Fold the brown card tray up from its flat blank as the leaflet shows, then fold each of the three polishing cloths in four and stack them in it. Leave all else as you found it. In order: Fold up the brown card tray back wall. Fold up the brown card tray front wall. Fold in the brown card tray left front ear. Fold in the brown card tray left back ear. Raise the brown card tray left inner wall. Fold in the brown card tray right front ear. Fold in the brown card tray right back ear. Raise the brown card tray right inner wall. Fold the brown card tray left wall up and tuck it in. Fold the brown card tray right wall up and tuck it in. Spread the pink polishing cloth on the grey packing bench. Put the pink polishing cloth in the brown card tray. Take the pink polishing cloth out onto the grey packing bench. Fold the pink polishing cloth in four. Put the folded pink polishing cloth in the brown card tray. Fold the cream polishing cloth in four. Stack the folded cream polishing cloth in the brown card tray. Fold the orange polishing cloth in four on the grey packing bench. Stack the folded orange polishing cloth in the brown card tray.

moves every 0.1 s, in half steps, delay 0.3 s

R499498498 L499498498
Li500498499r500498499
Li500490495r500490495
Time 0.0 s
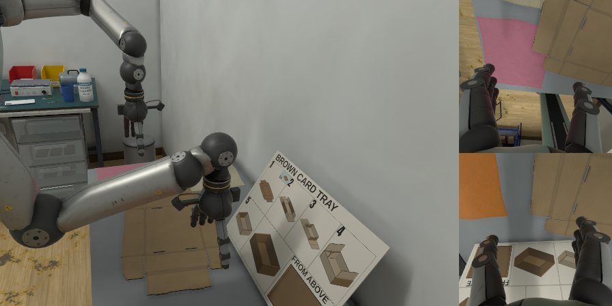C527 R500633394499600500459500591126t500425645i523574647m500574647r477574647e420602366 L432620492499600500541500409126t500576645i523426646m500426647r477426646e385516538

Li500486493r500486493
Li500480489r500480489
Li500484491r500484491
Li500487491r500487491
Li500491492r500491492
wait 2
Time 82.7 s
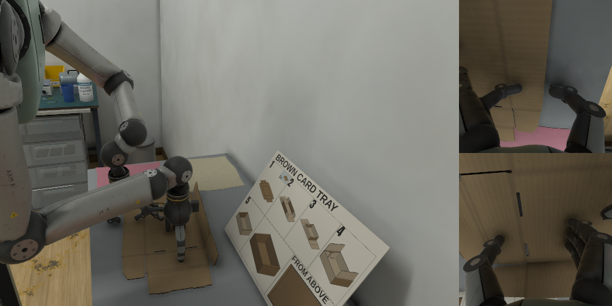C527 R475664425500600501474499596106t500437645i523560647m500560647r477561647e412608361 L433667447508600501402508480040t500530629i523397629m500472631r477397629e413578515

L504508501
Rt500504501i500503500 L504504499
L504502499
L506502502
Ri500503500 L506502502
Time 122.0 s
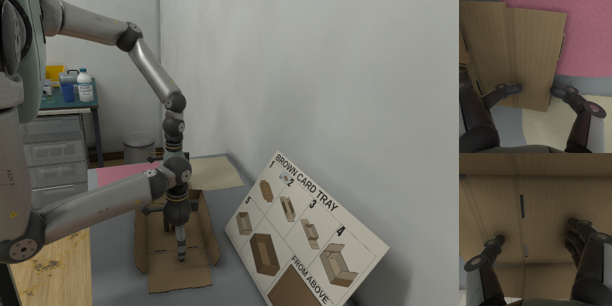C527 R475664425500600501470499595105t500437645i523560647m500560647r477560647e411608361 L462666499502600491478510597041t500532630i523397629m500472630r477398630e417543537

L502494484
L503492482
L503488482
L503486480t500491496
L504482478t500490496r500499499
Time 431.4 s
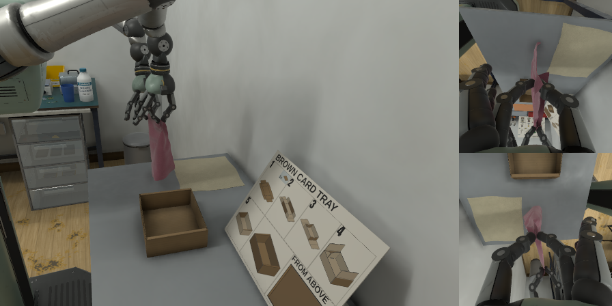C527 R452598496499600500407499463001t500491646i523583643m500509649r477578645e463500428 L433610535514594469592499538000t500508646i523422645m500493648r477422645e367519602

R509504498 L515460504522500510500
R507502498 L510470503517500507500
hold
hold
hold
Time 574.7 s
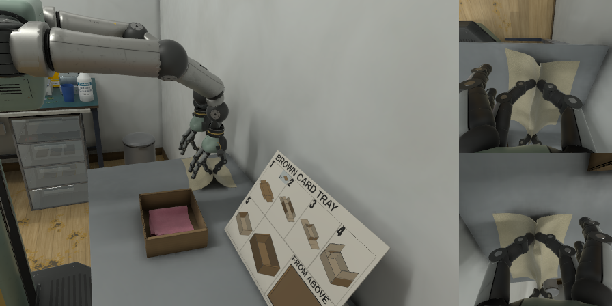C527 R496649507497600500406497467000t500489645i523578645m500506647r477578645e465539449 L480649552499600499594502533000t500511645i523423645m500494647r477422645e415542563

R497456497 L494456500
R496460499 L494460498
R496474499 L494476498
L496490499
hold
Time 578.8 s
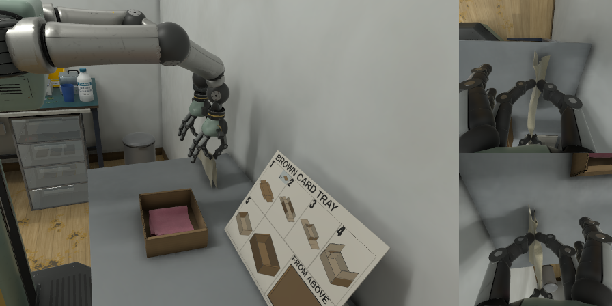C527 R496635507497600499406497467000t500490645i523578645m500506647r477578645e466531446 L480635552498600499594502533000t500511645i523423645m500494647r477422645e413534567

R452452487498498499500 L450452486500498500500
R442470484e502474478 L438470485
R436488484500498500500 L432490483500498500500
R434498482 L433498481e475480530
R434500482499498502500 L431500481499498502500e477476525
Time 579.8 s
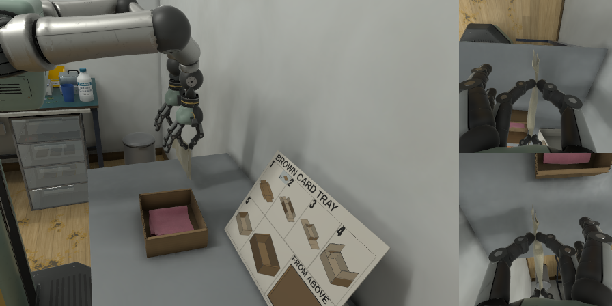C527 R470624500498600499406497465000t500490645i523578645m500506647r477578645e468522433 L453624545499600500593501536000t500511645i523423645m500494647r477422645e399522586

R434498482499496502500 L433498481
R434498482 L431500481499498502500
R434500482500498500500e499498504 L431500481
R434500482 L431500481500498500500
R434498482500498500500 L431498481500498500500e486498513
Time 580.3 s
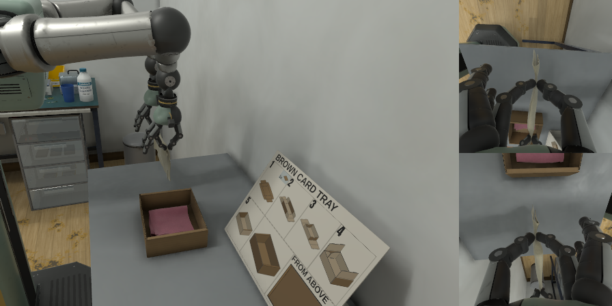C527 R451624495497600499407497462000t500490645i523578645m500506647r477578645e468523430 L433624539499600500593501537000t500511645i523423645m500494647r477422645e393523592

R434498482 L431498481499498502500e489498509
R436500482499498502500e497490518 L433500481499498502500e490500507
R443504482e491478525 L440504483
R450504486500498500500 L450504486500498500500
R454506487 L454506485
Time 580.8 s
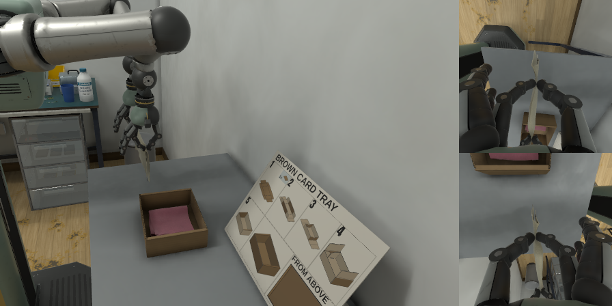C527 R434624491497600499408497461000t500490645i523578645m500506647r477578645e467522433 L415624535498600500592502539000t500511645i523423645m500494647r477422645e389523596

R458508486 L456508486
R466508487499498502500 L464508488
R477508492 L475508491
R481508495 L481508493
R483508493 L483506493
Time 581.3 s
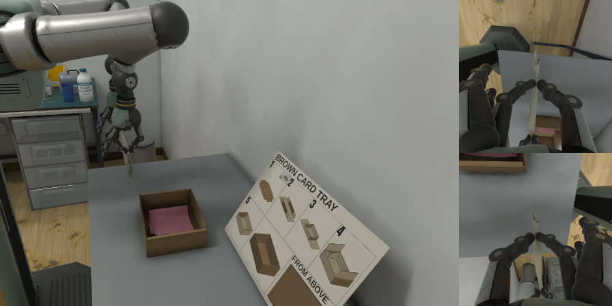C527 R423626488498600499408497460000t500490645i523578645m500506647r477578645e467521438 L404626532499600500592501540000t500511645i523423645m500494647r477422645e389525596

L489504495
L495500496500498500500
hold
hold
hold
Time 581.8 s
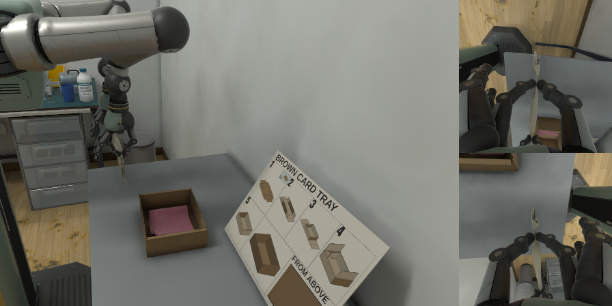C527 R419628487497600499409497460000t500490645i523578645m500506647r477578645e466523440 L400628530498600500592502540000t500511645i523423645m500494647r477422645e390527596

hold
hold
hold
R498500499501500498500
L501500498
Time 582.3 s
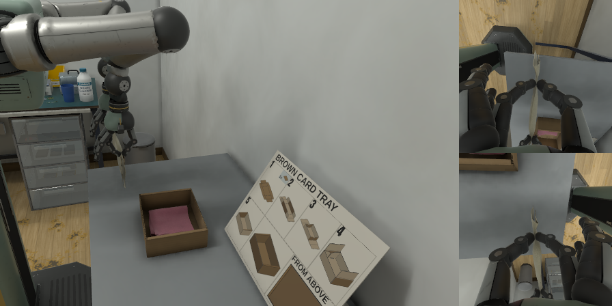C527 R420627487497600499409497460000t500490645i523578645m500506647r477578645e466523440 L400628530498600499591502541000t500511645i523423645m500494647r477422645e390527596

hold
hold
hold
hold
hold
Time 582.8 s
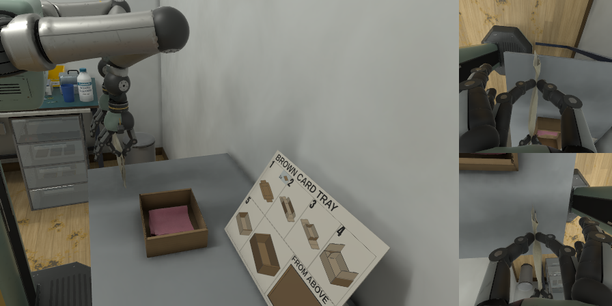C527 R420628487498600499409497460000t500490645i523578645m500506647r477578645e466523441 L400628530498600499591502541000t500511645i523423645m500494647r477422645e390527596

hold
hold
hold
hold
hold
hold
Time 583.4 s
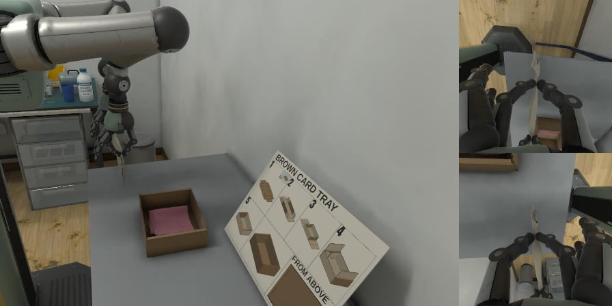C527 R419628487498600499409497460000t500490645i523578645m500506647r477578645e466523441 L400628530498600499591502541000t500511645i523423645m500494647r477422645e390527596

hold
hold
hold
hold
hold
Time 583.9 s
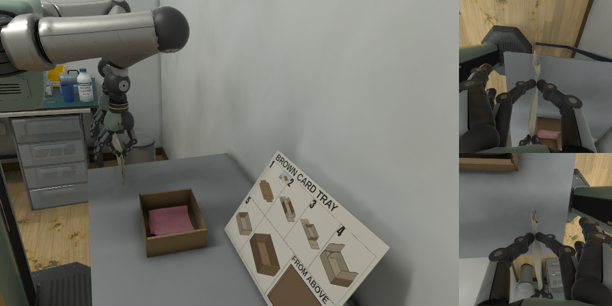C527 R420628487498600499409497460000t500490645i523578645m500506647r477578645e466523441 L400628530498600499591502541000t500511645i523423645m500494647r477422645e390527596

hold
hold
hold
hold
hold
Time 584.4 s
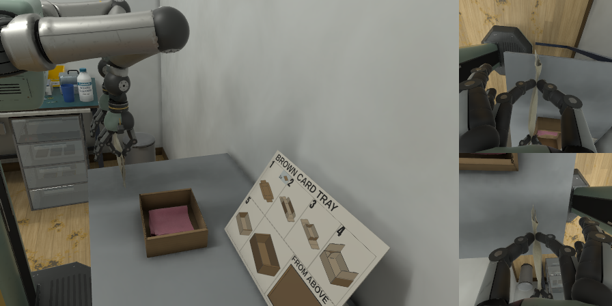C527 R420628487498600499409497460000t500490645i523578645m500506647r477578645e466523441 L400628530498600499591502541000t500511645i523423645m500494647r477422645e390527596

hold
hold
hold
hold
R501506498 L500508500
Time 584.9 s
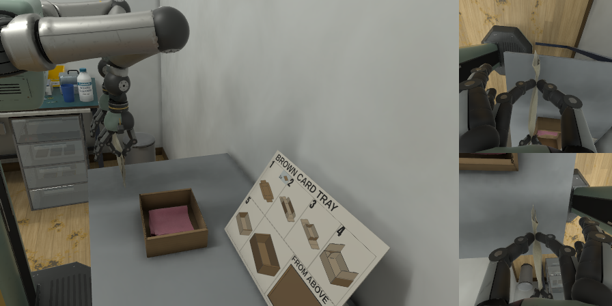C527 R420628487498600499409497460000t500490645i523578645m500506647r477578645e466523441 L400628530498600499591502541000t500511645i523423645m500494647r477422645e390527596

R502514501 L502516501
R504518501 L504518501
R506518502 L506518502
R506518502 L506516502
R508514502 L508514502
R509512505 L510512503
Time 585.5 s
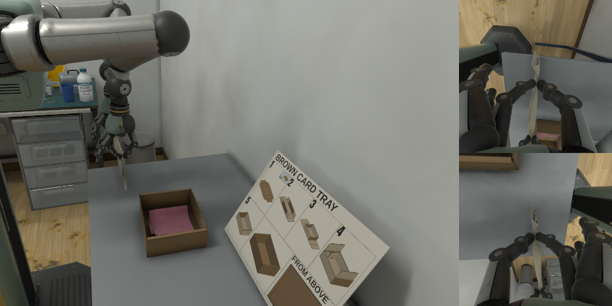C527 R421632488498600499409497460000t500490645i523578645m500506647r477578645e467526441 L401632531498600499591502541000t500511645i523423645m500494647r477422645e390530596

R509514505 L509512505
R504514501 L504512501
R499512498 L499512498
R495510496 L497512497
R495510496 L497512497
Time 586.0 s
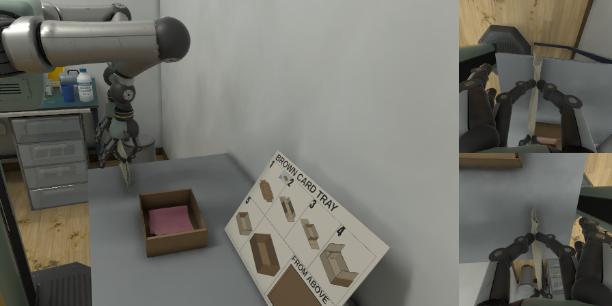C527 R423636489498600499409497460000t500490645i523578645m500506647r477578645e467529441 L404636532498600500591502541000t500511645i523423645m500494647r477422645e391533596

R496510499 L497510497
R498510499 L497508497
R499506498 L498504499
hold
hold
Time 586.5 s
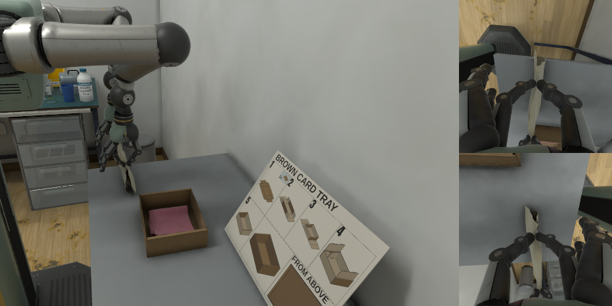C527 R422639488498600499409497459000t500490645i523578645m500506647r477578645e467532441 L403639532498600500591502541000t500511645i523423645m500494647r477422645e391535596

L499500498
hold
hold
hold
hold
hold
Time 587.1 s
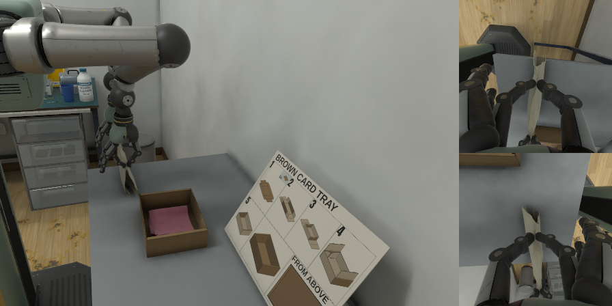C527 R422639488498600499409497459000t500490645i523578645m500506647r477578645e467532441 L403639532498600500591502541000t500511645i523423645m500494647r477422645e391536596

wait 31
R515510506499500502500e501500496 L511508505499500502500e500502500
R529520514499498504500 L524520511499498504500e499506502
R535520516498498506500 L530520512496498505500e499506502
R531516515498498506500 L528516510496498505500
R530514512498498506500 L526514511496498505500
R530512512496498505500 L525512509496498505500
R529514514496498507500 L525514509498498506500
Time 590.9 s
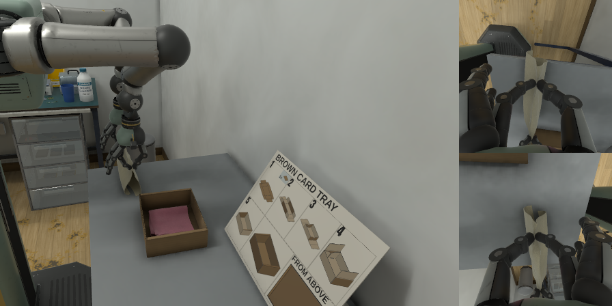C527 R429643491494600498409494459000t500490645i523578645m500506647r477578645e467533440 L408643534495600498591505542000t500511645i523423645m500494647r477422645e391537596

R529518514498498508500 L526516511498498508500
R532518513498498508500 L526518511495498509500
R532518513496498507500 L528516512496498507500
R529518514495498509500 L526518511498498508500
R528520512497498510500 L525520509497498510500
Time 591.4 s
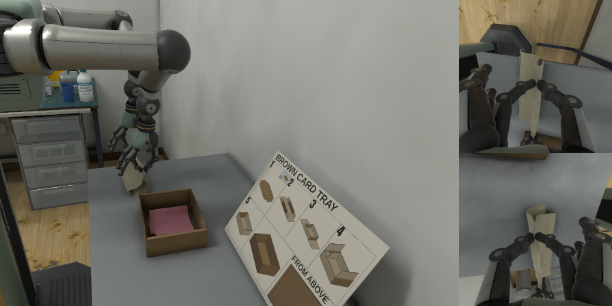C527 R437647495488599495411487457000t500490645i523578645m500506647r477578645e467536440 L415648537488599495589513543000t500511645i523423645m500494647r477422645e392539595

R528522512497498510500 L523522508495498511500
R528522512495498509500 L522522510495498509500
R524520511495498509500 L520520510495498509500
R518518509497498510500 L517516507498498508500
R519516507498500508500 L515514506498498508500
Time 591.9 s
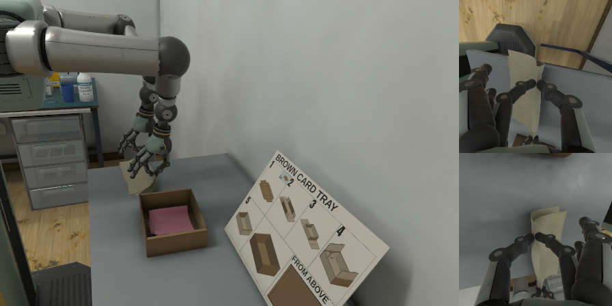C527 R446654499478597490414476456000t500490645i523578645m500506647r477578645e466540445 L423654540479597490587523544000t500511645i523423645m500494647r477422645e395543591

R517514507496500507500 L515516506498500508500
R513512506496498507500 L513514504498500508500
R511510505498498506500 L510510503496498507500
R512510503498500506500 L509508505496498505500
R510508503498500506500 L507508504498500506500
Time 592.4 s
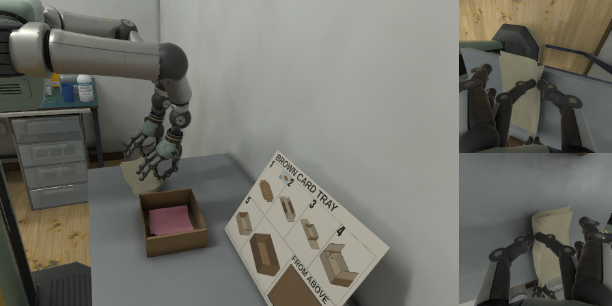C527 R450658501471595487416468456000t500490645i523578645m500506647r477578645e464545451 L427658542472595488584531544000t500511645i523423645m500494647r477422645e400546586

R504504501 L504504501
L501500498
hold
hold
hold
